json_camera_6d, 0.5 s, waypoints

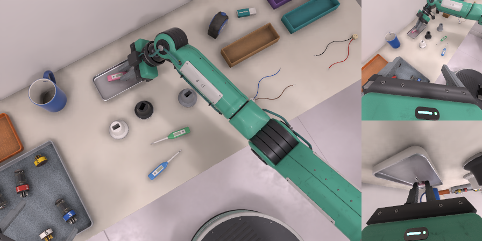R -173 -144 1015, -71 29 64, 21 96 -21, 18. L -278 209 688, 25 -55 80, 87 50 7, 110. Camera 988, 0 -21 -98
{"right": {"position": [-0.173, -0.144, 1.015], "rotation": [0.675, 0.014, 0.737, 0.206, 0.956, -0.207], "gripper": 0.018}, "left": {"position": [-0.278, 0.209, 0.688], "rotation": [0.436, -0.673, -0.597, 0.865, 0.496, 0.073], "gripper": 0.110}}

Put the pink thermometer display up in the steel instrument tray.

{"right": {"position": [-0.173, -0.143, 1.022], "rotation": [0.677, 0.013, 0.736, 0.206, 0.956, -0.207], "gripper": 0.011}, "left": {"position": [-0.278, 0.208, 0.689], "rotation": [0.437, -0.673, -0.597, 0.865, 0.497, 0.074], "gripper": 0.110}}
